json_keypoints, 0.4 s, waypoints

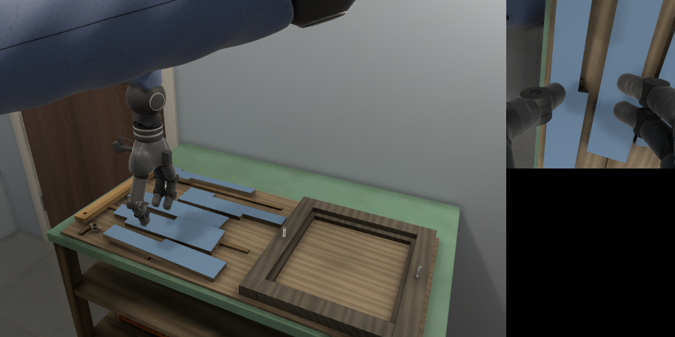R 552 -111 108, -2 4 -100, 90 43 -1, 49, tips 0 -36 177, 15 35 178, -15 35 178. Base. Camera 133 -842 648, 63 62 -47, 71 -71 1
{"arm": {"points": [555.0, -114.9, 228.0, 521.1, -125.4, 108.4, 583.1, -95.7, 107.9], "thumb": [0.0, -36.2, 176.7], "index": [15.2, 35.0, 178.0], "middle": [-15.2, 35.0, 178.0]}, "base": [0.0, 0.0, 0.000]}

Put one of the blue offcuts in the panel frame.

{"arm": {"points": [524.5, -124.1, 220.4, 489.4, -129.7, 100.7, 554.6, -106.8, 100.5], "thumb": [0.0, -36.2, 176.5], "index": [15.2, 35.4, 178.0], "middle": [-15.2, 35.4, 178.0]}, "base": [0.1, -0.1, 0.000]}
